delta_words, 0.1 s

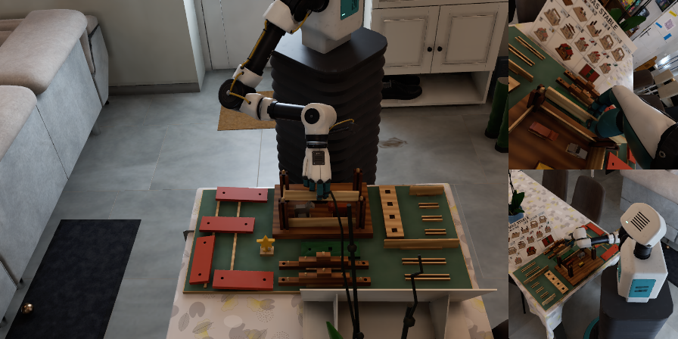R 98 1075 1098, -5 100 -1, -3 -1 -100, 2, tips 15 37 124, 23 54 125, 6 54 125, -10 43 56, -22 42 51. Base. Camera 1254, -6 66 75, 100 9 0

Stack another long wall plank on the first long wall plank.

R right 2 down 2 close 2t500510497i499495498m499493496r500500500l501499501 B500500500
